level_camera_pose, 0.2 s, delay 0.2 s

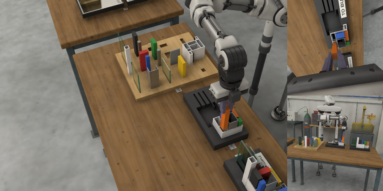R 201 907 737, 0 100 0, 94 0 34, 16. Base. Camera 1071, -6 74 67, 100 8 0
R550727434500600500594500534016 B500500500

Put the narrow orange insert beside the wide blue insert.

R550729434500600500594500534000
